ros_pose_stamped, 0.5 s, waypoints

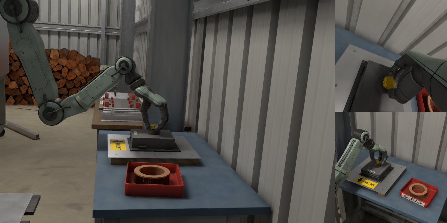R 604 -97 84, 0 0 -100, 94 -35 0, 23, tips 6 36 146, 29 81 150, 5 75 149, -16 76 146. Base. Camera 403 -1464 401, 18 97 -18, 98 -17 7
pose: {position: {x: 0.6039, y: -0.0966, z: 0.0836}, orientation: {x: 0.822, y: 0.569, z: -0.003, w: 0.000}}
gripper: {position: 0.0231}
thumb: {thumb_x: 0.0063, thumb_y: 0.0359, thumb_z: 0.1462}
index: {index_x: 0.0285, index_y: 0.0810, index_z: 0.1497}
middle: {middle_x: 0.0046, middle_y: 0.0752, middle_z: 0.1488}
ring: {ring_x: -0.0161, ring_y: 0.0760, ring_z: 0.1456}
base: {forward: 0.0000, left: 0.0000, turn_left: 0.000}

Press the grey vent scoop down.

pose: {position: {x: 0.6052, y: -0.0925, z: 0.1028}, orientation: {x: 0.821, y: 0.571, z: -0.002, w: 0.001}}
gripper: {position: 0.0399}
thumb: {thumb_x: 0.0146, thumb_y: 0.0277, thumb_z: 0.1472}
index: {index_x: 0.0282, index_y: 0.0873, index_z: 0.1496}
middle: {middle_x: 0.0055, middle_y: 0.0844, middle_z: 0.1491}
ring: {ring_x: -0.0161, ring_y: 0.0850, ring_z: 0.1456}
